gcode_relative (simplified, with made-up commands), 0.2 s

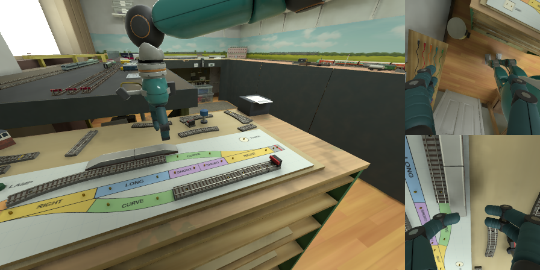R 506 -224 58, -1 -1 -100, 94 -35 0, 40, tips 0 -29 129, 12 28 131, -12 28 130. L 272 377 342, 0 0 -100, -9 -100 0, 126, tips 0 75 145, 12 -74 147, -12 -74 147. Base. Head -43 30. Camera 174 -62 254, 64 -59 -49, -68 -73 0

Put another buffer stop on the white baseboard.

T1 G91 G1 X15.6 Y-41.5 Z0.2 A-0.4 B-0.2 C3.3 S40.3
